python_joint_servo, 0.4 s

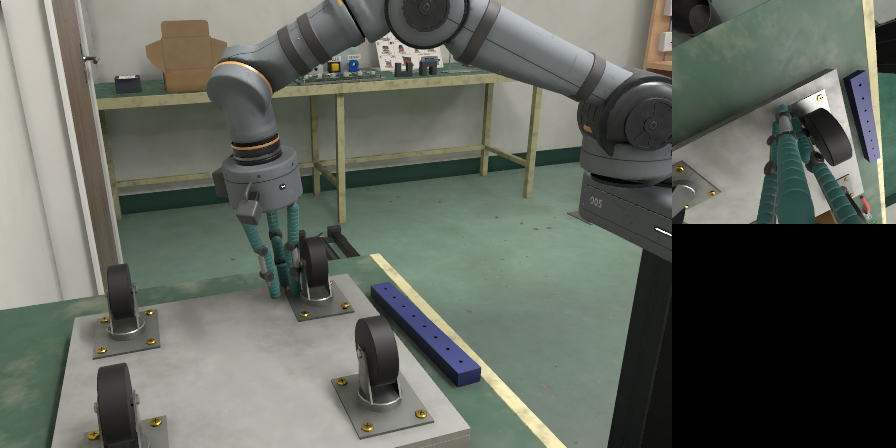R joints -25 45 56 64 -28 79 30, 612 -114 827, -13 -5 -99, -93 -33 14, 20. Torso joints 696. Base. Camera 754 651 1215, -26 -90 -36, -96 29 -2
arm.servo_j([-0.429, 0.781, 0.981, 1.108, -0.491, 1.375, 0.532])
arm.gripper.move(0.020)
torso.move(0.696)
base.move(0.000, 0.000, 0.000)

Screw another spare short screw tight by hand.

arm.servo_j([-0.428, 0.783, 0.985, 1.105, -0.489, 1.377, 0.548])
arm.gripper.move(0.000)
